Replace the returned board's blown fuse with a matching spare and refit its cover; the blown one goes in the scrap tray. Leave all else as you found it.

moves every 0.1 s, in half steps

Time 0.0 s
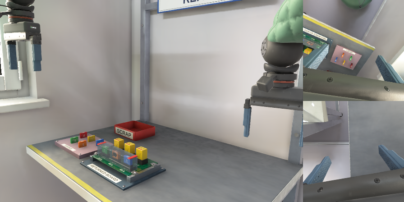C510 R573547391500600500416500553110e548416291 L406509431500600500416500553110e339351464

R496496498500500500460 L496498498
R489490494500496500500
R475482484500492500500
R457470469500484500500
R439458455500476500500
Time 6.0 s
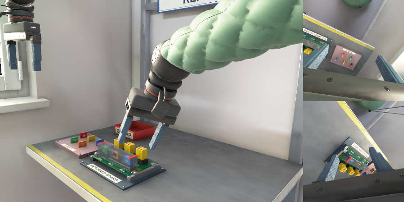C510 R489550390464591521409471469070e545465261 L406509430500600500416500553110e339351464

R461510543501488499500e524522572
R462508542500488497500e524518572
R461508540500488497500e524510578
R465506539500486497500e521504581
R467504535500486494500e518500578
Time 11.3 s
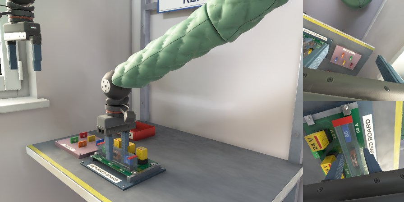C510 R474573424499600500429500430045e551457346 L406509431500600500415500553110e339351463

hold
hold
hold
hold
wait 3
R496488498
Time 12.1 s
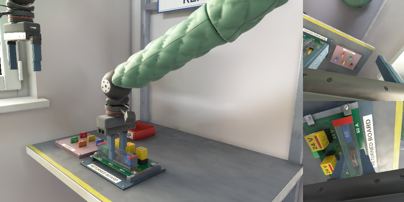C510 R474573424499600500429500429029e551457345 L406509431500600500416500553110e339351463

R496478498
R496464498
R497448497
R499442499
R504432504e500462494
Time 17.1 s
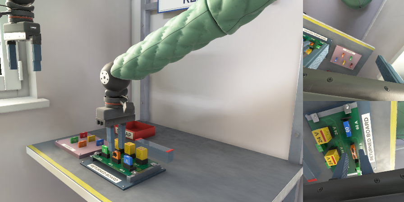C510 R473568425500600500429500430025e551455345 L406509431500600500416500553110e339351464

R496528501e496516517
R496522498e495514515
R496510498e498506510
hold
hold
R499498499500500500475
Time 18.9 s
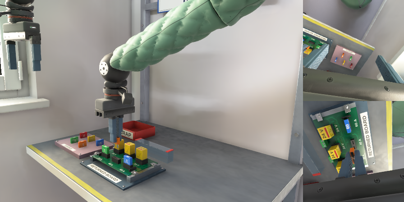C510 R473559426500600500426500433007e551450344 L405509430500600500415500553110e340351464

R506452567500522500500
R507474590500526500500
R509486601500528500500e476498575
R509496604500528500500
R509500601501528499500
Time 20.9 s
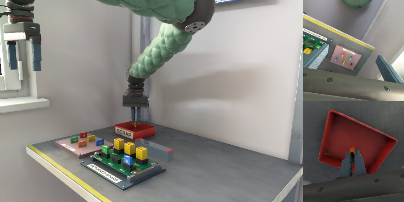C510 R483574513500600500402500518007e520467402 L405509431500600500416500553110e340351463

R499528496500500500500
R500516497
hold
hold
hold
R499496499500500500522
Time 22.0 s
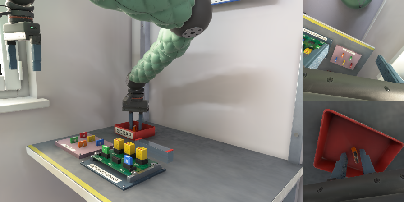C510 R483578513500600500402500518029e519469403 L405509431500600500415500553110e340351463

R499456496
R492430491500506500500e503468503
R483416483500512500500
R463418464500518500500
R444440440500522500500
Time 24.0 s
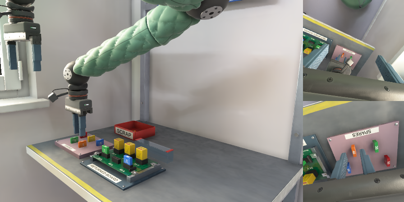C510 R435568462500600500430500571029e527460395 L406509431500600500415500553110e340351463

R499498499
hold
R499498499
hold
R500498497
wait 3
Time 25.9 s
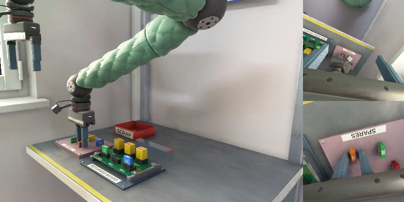C510 R437579463500600500430500571024e526466396 L405509431500600500416500553110e340351463

hold
hold
R499498499
hold
hold
R499482499
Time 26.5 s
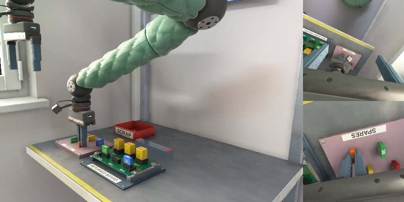C510 R437578463500600499430500571007e526465396 L405509431500600500415500553110e340351463

R499466499500498500500
R499452499500486500500
R499444499501474499500
R499438499500468500500e501458501
R500438497500464500500
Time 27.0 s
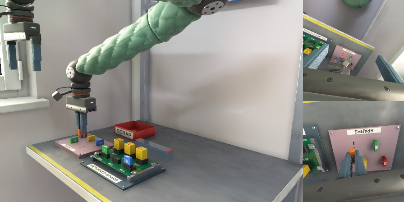C510 R437565463500600500417500557007e527457395 L406509431500600500416500554110e340351463

R509442489500464500500
R517446480500464500500
R526460469500464500500
R533470462500464500500e526478460
R539482457500464500500e527480458
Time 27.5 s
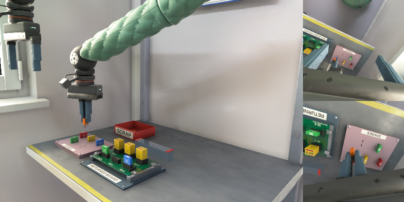C510 R443554456500600500403500526007e533448387 L405509431500600500416500553110e340351463

R541490456500464500500
R541496456499464499500
R538498456499466499500
R538496456500464500500
R538498456500464500500e523490453
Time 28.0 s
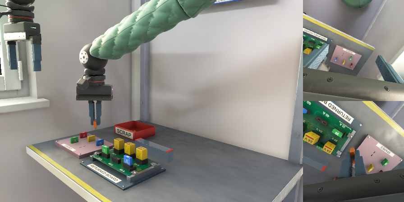C510 R455554445500600500400500493007e541445373 L406509431500600500415500553110e340351463

R541498456499464499500
R538496456499464499500
R538498456500466500500
R538500458500466500500
R538504458499464499500
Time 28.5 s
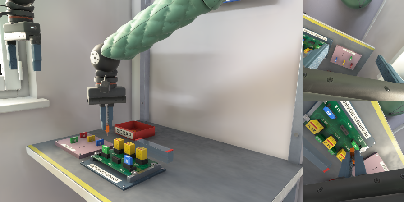C510 R466554433500600500408500461007e547442358 L406509430500600500416500553110e340351463

R536510460499464499500e515496457
R532520461500464500500e514506458
R526532466500464500500e515530460
R517540480500468500500e508554476
R508544491499472499500e503550497
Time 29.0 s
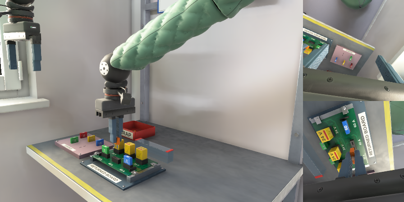C510 R473562425500600500425500434007e551447346 L406509430500600500415500553110e340351463

R500540497500482500500e499532508
R496532498
R496516501
hold
hold
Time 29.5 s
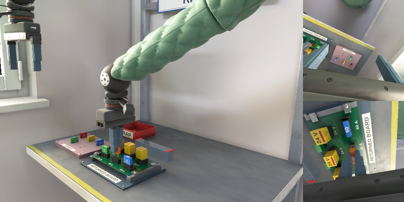C510 R473568425500600500429500430007e551452348 L406509431500600500415500553110e340351463

hold
hold
hold
hold
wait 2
R494502500
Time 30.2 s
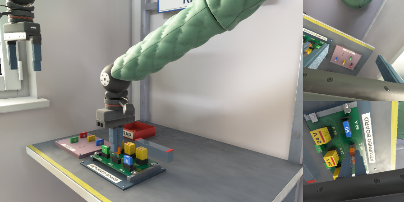C510 R473569425500600500429500430007e551452348 L406509431500600500415500553110e340351463

R494506500
R497508500
R497508500
R497508500
R497508500
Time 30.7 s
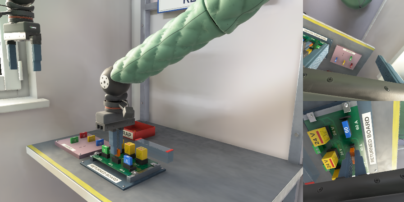C510 R473571425500600500429500430007e550453348 L406509430500600500416500553110e340351463

R497508500
hold
hold
R497512500
R496520498
R496528498501500499500
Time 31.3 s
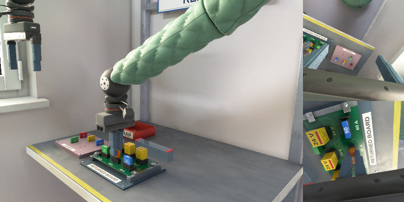C510 R473572425500600500429500430007e550454349 L406509430500600500416500553110e340351463

R497534500
R497532500
hold
hold
R497518500
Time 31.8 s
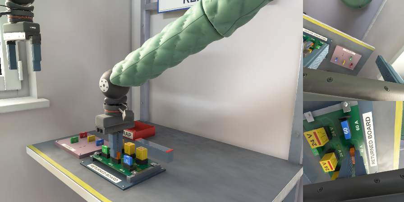C510 R473573425500600500429500430007e550455349 L406509430500600500416500554110e340351464

R497508500
R497502500
R497496500e498496507
R497494500
hold
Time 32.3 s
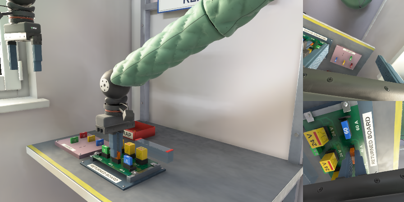C510 R473573425500600500429500430007e550454349 L406509431500600500415500553110e339352463

hold
hold
R497494500500500500517
hold
hold
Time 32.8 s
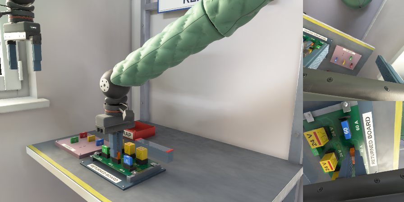C510 R473573425500600500429500430013e550454349 L406509431500600500416500553110e339351463

hold
R496496498
R496482498
R497466500
R500448500
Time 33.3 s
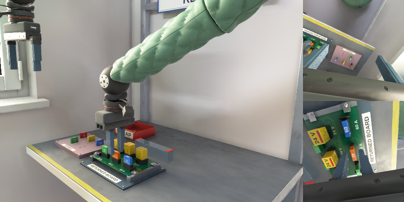C510 R473569426500600500429500430024e550452348 L406509431500600500416500553110e340351463

R504440502500502500540
R522446513500502500540e501470489
R541462528500500500540
R561478542500500500540
R575492548499500499520
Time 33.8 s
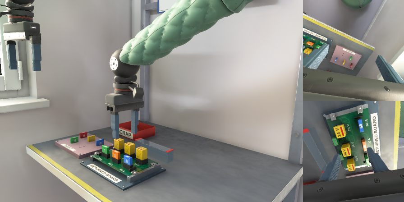C510 R481558431500600500428500430068e551445343 L406509430500600500416500553110e339351463

R579500550e498498507
R580502552e498502510
R576502550e499506508
R568502544e498510513
R552502531e496506517
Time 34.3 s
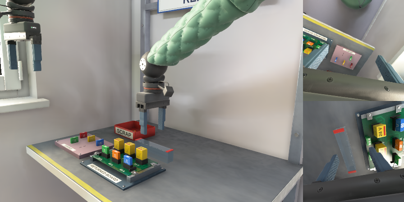C510 R502559444500600499429500430070e551445344 L406509431500600500415500553110e339351463

R536500522
R515496511
hold
hold
hold
hold
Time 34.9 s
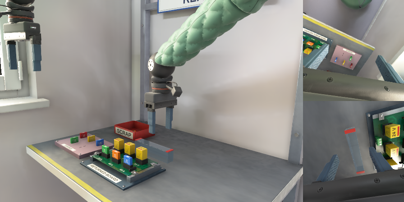C510 R507559447500600500429500430070e551445344 L406509430500600500416500553110e339351463

R488514508500500500475
R481532517
R473550524
R473560524e485540556
R481556514503500500500e487534543
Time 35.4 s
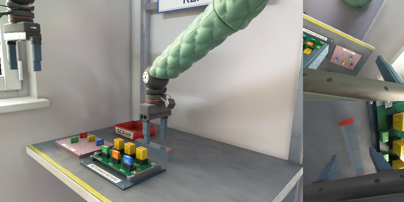C510 R503571452500600499429500430070e549451353 L406509431500600500415500553110e340351463

R491546505503500500500
R497536497
R497528497
R497516497
R497504500
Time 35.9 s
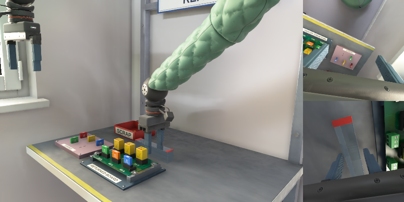C510 R502579452500600500429500430045e548456356 L406509430500600500416500553110e340351463

hold
R497496500500500500475
hold
hold
hold
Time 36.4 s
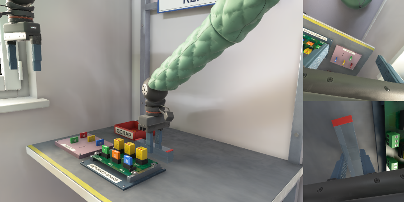C510 R502579452500600500429500430029e548456356 L406509431500600500415500553110e340351463

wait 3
R497496500
hold
hold
R497478500
R497458500
R499434499e500470494
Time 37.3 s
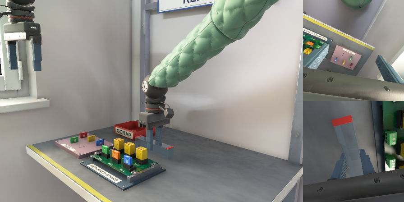C510 R502574452500600500429500430029e549452353 L406509431500600500415500553110e340351463

R496420496e504462489
R491412492e504460486
R483418483 Le499516514
R465434467
R447458446e504484480
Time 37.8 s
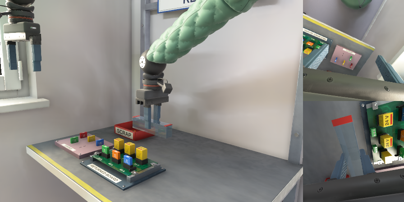C510 R499556449500600500429500430029e550444348 L406509430500600500416500554110e340351463

R433476431e504492480
R429492426e502502487
R425502422e502508490
R429504426
R440520438
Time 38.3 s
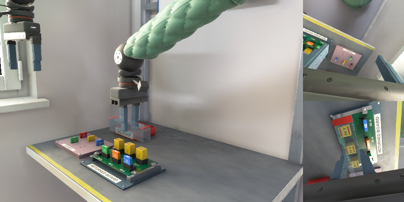C510 R481554430500600501428500430029e552443341 L406509430500600500416500553110e340351463

R453534453
R472538474
R489532491
R496520498e496508517
Re498502510
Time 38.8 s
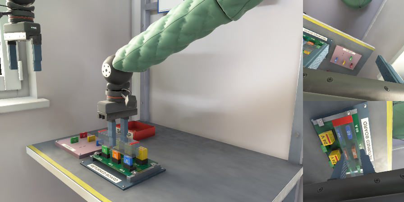C510 R475563423500600500429500430029e552448343 L406509431500600500415500553110e340351463

hold
hold
hold
hold
R494506505
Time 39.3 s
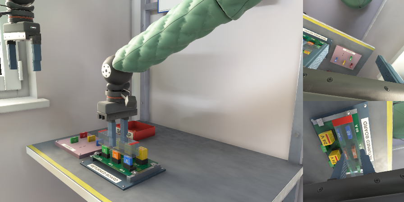C510 R475562423500600500429500430029e552448343 L406509430500600500416500553110e339351463

R490516509
R490526506
R494532502
R497526500
R499520499
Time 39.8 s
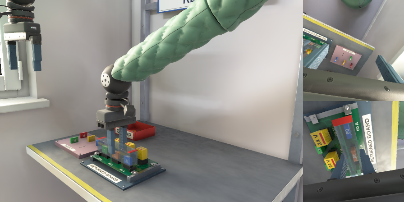C510 R474570425500600500429500430029e551452347 L406509431500600500416500553110e339351463

R497514497
R497512497
R497504500
R497500500
hold
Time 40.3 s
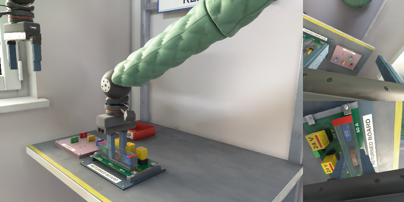C510 R474573425500600500429500430029e551454347 L406509431500600500416500553110e339351463

hold
R499504499e496500511
R499514499
R497518500
R497528500
